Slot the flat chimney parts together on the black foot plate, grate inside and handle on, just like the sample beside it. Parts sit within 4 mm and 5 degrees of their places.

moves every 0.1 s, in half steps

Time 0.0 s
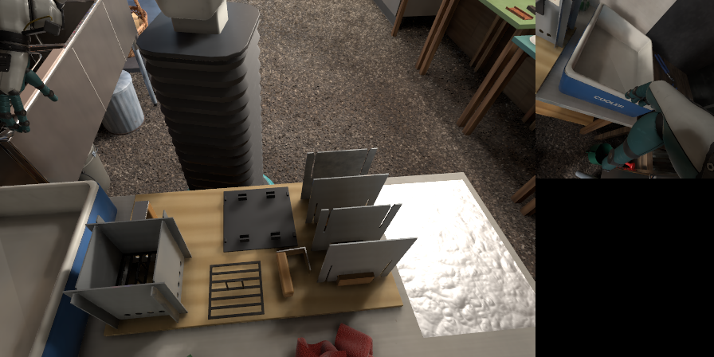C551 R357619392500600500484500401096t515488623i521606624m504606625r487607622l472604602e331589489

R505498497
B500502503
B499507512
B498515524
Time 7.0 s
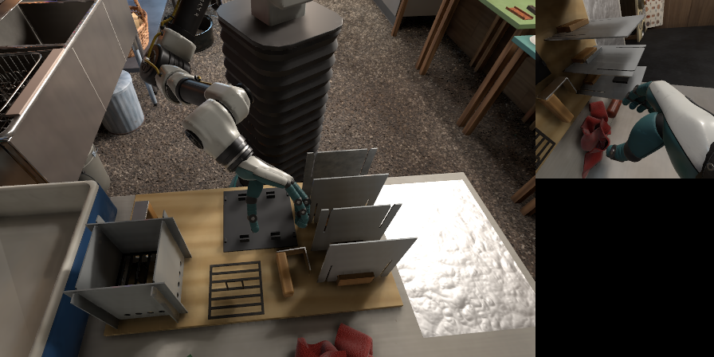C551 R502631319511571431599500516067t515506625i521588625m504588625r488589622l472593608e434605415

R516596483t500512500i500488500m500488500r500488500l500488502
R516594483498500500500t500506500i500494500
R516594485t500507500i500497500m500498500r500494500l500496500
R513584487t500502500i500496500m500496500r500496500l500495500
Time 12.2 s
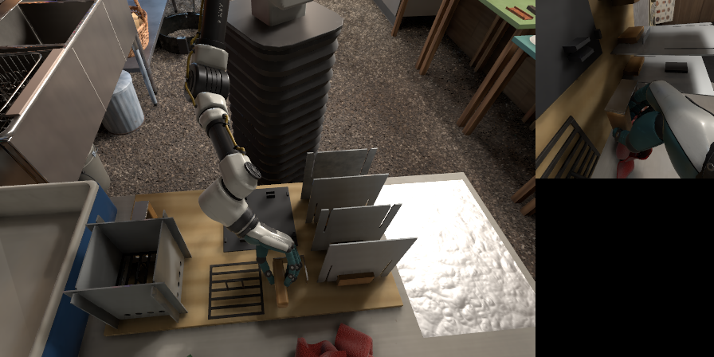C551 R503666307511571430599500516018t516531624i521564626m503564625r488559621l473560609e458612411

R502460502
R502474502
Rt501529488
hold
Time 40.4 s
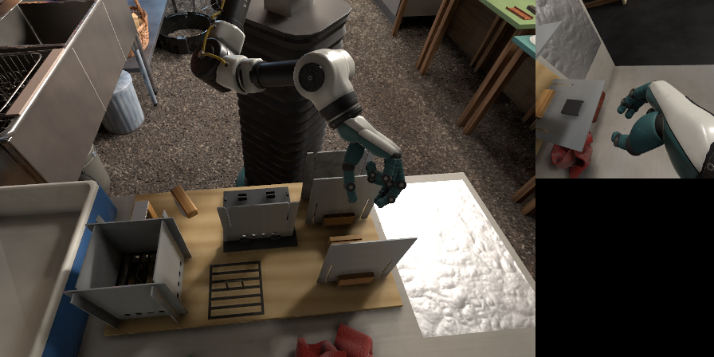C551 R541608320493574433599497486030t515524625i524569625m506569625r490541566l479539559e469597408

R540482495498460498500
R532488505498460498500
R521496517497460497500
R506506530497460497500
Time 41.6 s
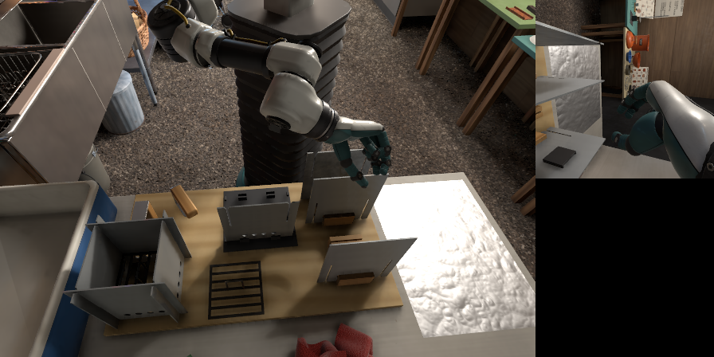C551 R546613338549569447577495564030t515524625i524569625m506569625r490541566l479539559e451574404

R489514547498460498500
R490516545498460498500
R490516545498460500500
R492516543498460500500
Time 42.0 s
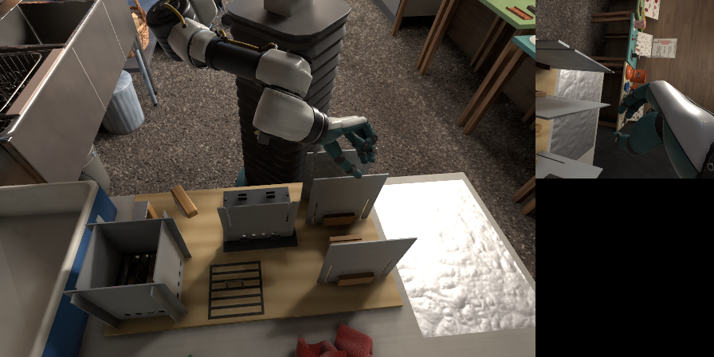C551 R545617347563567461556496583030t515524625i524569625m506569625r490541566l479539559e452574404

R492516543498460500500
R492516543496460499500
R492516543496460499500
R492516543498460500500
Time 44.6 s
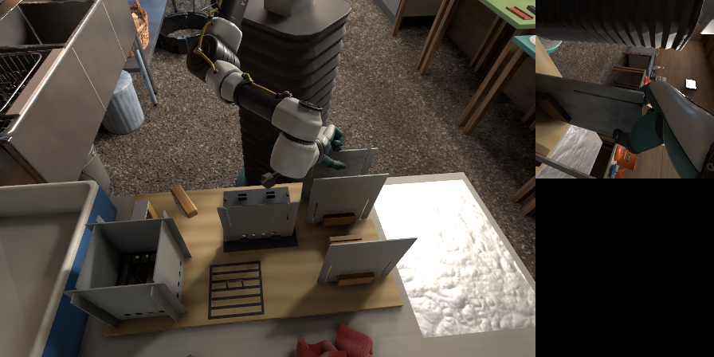C551 R541638369577564506492500600020t515529624i524564626m506564626r490540566l479539559e467595408

Ri500494500m500494500
Rt500503500i500496500m500496500
Rt500503500i500496500m500495500
Rt500503500i500495500m500495500
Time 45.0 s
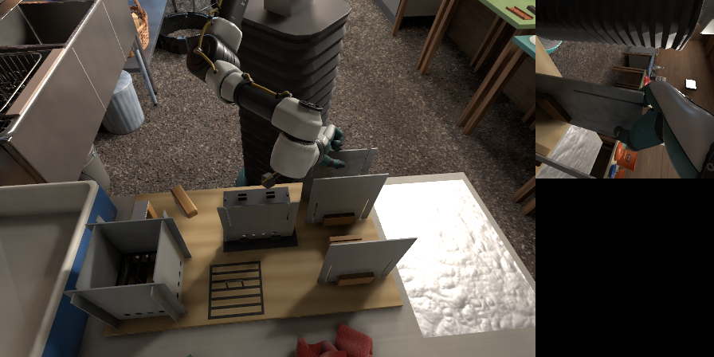C551 R541638369577564506492500600007t515534624i524556625m506556625r490540566l479539559e467595408

Rt500504500i500495500m500495500
Rt500504500i500495500m500495500
Rt500504500
Rt500504500i500499499m500500499
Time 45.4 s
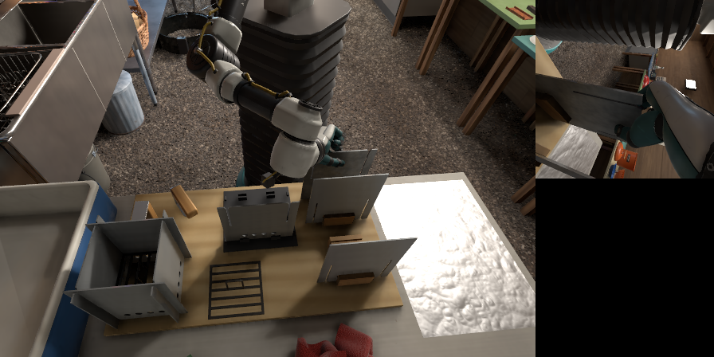C551 R541638369577564506492500600000t515537625i524552626m506552626r490540566l479539559e466595408

Rt500507498i499495498m500496498r500500499
Rt501515494i498492497m499492496r500500497l500500497
Rt502521490i496488495m499489494
Rr500500497
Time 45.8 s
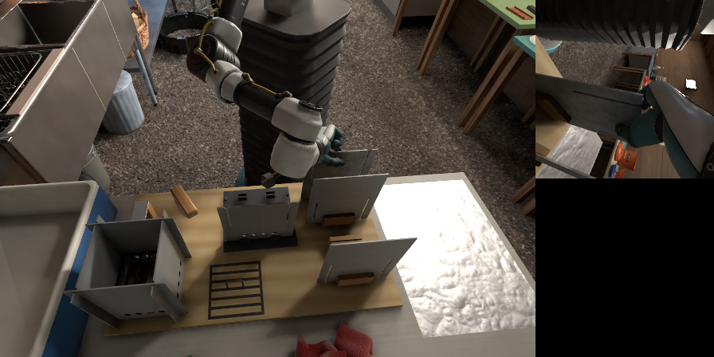C551 R541638369576564506492500600000t515539624i523551625m506551625r490540564l479539557e467595408

Rt502521491i497488495m500489494r500500497l501501498
Rr500500497l501501498
Rr500500497l501501498
Rm497490495r500500497l500500498
hold
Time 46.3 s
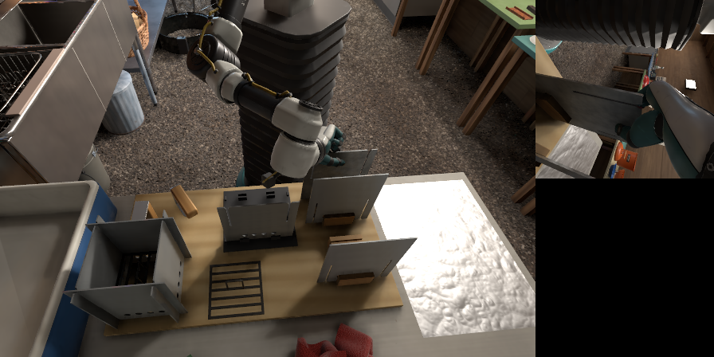C551 R541638369577564506492500600000t515539624i524551625m509551625r490540559l479540553e467595408

Rt502522491r500501497l500500498
hold
hold
R500498500t503522491r499501499l500501499
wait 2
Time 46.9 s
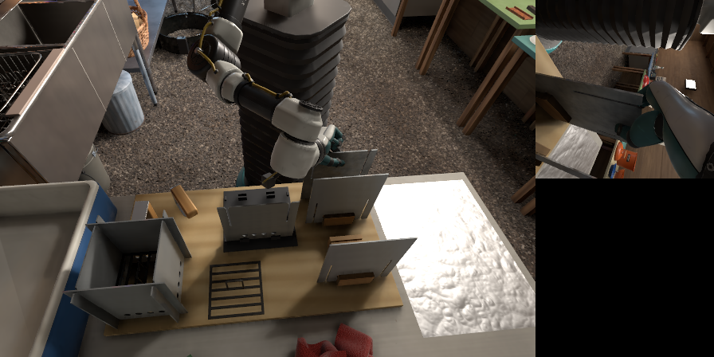C551 R541638369577564506492500600000t516539624i524551625m509550625r490542557l478541552e467595407

Ri496489496r500501499
hold
R500496502
R500480502
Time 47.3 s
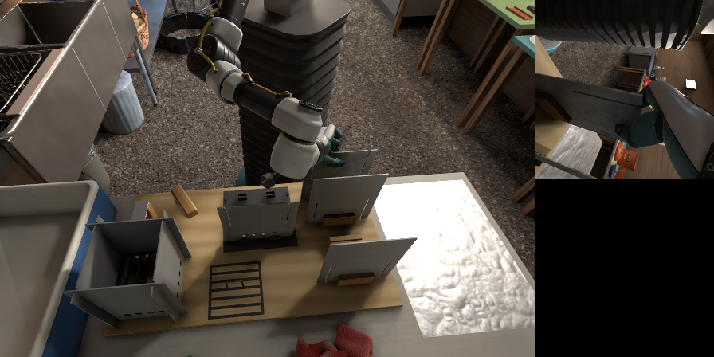C551 R541638369576564506492500600000t516538624i523551626m509551625r490542556l478541551e467595407

R500464502
R502444502
R501436504
R499438504
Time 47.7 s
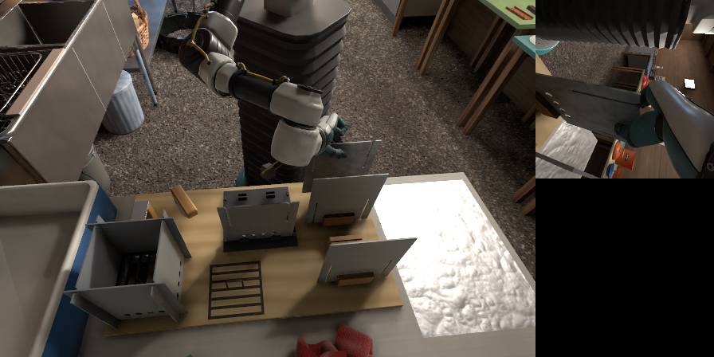C551 R541630369576564506492500600000t517539624i523551626m509551625r490542556l478541551e464591406

R499452504m496489494r500501500
R500470502
hold
Ri498488495m503494497
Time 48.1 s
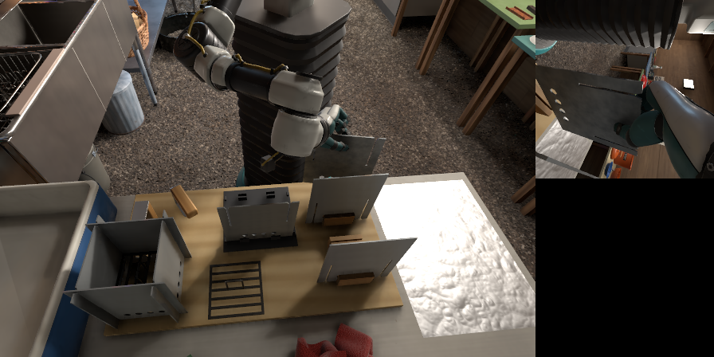C551 R541624369576564506492500600000t518539624i523552626m502549624r490543556l478541551e462587404

hold
Rt499521491i497487494
Rt497521491m500492495
hold
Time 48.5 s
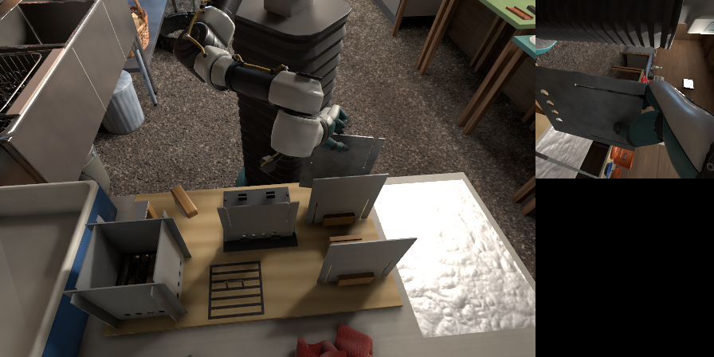C551 R541624369576564506492500600000t519539624i526552626m507550625r490543556l478541551e462587404

R501494506i495489495
hold
hold
hold
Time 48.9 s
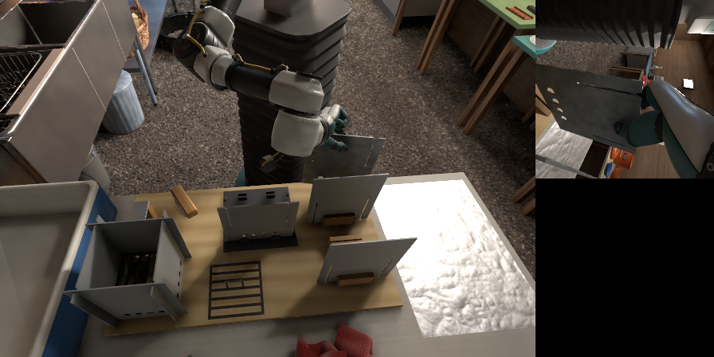C551 R541624369577564506492500600000t519539624i525552626m507550625r490543556l478541551e462587405

R499482504t496520492i496487495m498492496
R499470504
R499462504
R499464504
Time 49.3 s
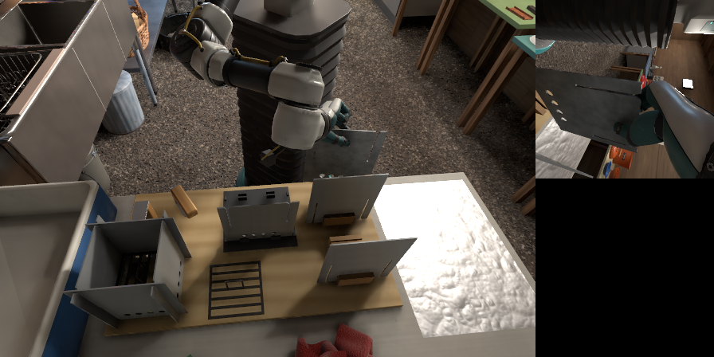C551 R541620369576564506492500600000t518539624i525552626m505550625r490543556l478541551e461585404

R499474504t496519491i496488495m500493496
hold
hold
hold
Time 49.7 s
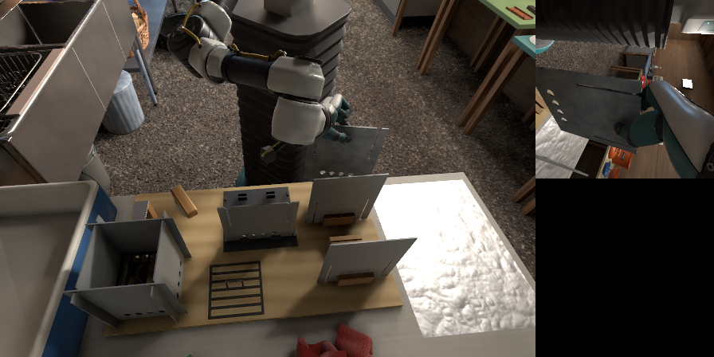C551 R541618369576564506492500600000t518539624i523552626m505550625r490543556l478541551e460583403

Rt495519492 B501503497
B504511486
B508523472
B512535457
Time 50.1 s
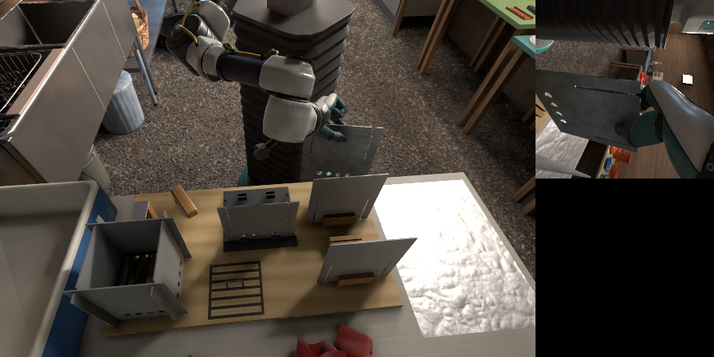C551 R539618371577564502497500600000t516539624i523552626m505551625r490543556l478541551e460584408

B516546444
B520553435
B523559428
B524561424
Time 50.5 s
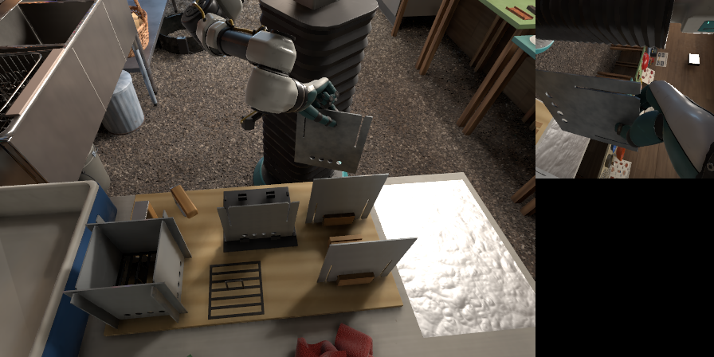C551 R535617383576564487516501599000t516540624i523552626m505551625r490543556l478541551e463583432

Rt496518492 B524560425
B523558427
B520552435
B517545445
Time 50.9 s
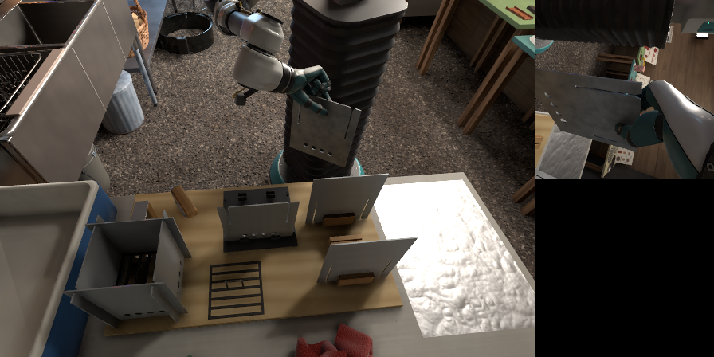C551 R532618394572564472536500593000t516540624i523552626m505551625r490543556l478541551e472584457

B513535457
B508523471
B503510487
Rt495518493
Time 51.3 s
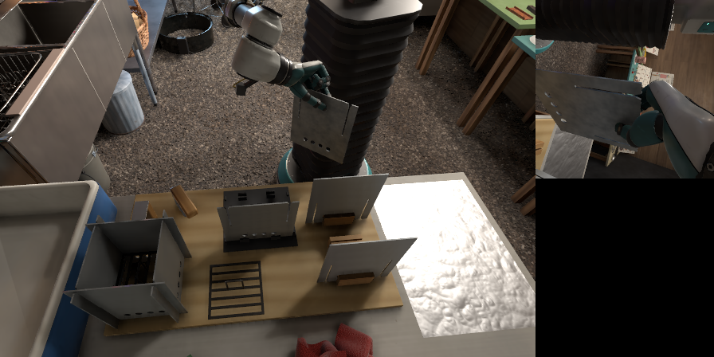C551 R532618397569564467542500591000t516540624i523552626m505551625r490543556l478541551e478584467

hold
hold
hold
hold
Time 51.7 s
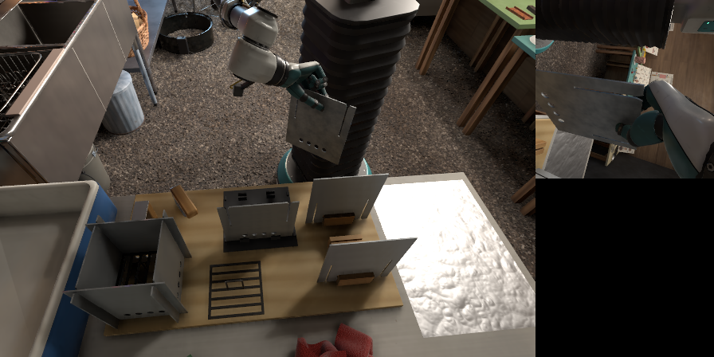C551 R531618397570564467542500591000t515540624i523552626m505552626r490543556l478541551e477584467

hold
hold
hold
R501482494500508500500
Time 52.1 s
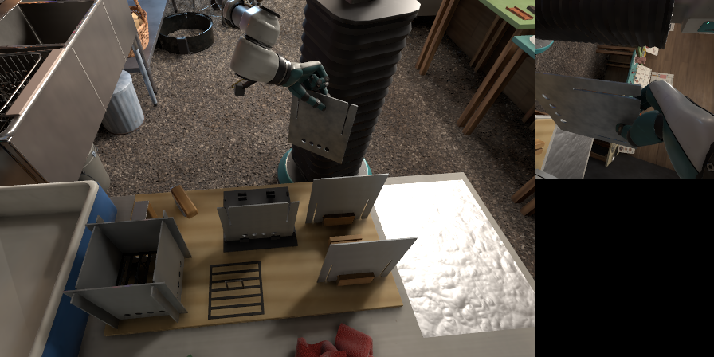C551 R531618397569564467543500590000t514540624i523552626m505552626r490543556l478541551e477584467

R505470485500514500500
R510456476500522500500
R514448466500528500500
R515438460500534502500
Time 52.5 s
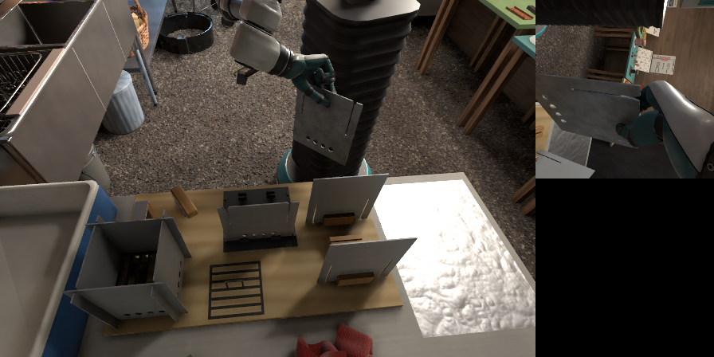C551 R533610391563565457557500582000t514540624i523552626m505552626r490543556l478541551e476580467

R514432454500538502500
R515430452500540500500
R515430452500540498500
R515428450500540500500
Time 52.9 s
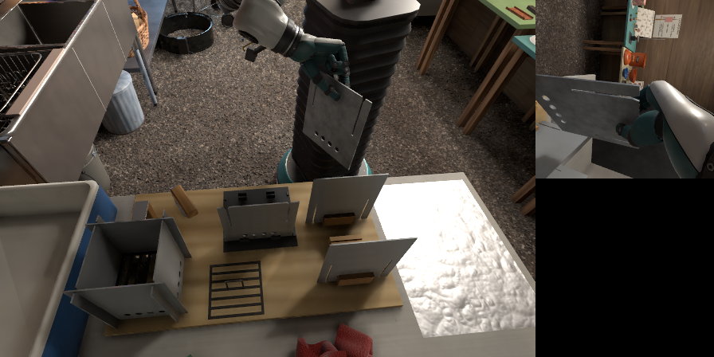C551 R535597380548565442577499563000t514540624i523552626m505552626r490543556l478541551e474575466

R515430450500540500500
R515434452500542500500
R508444457500540500500
R498460465500540500500
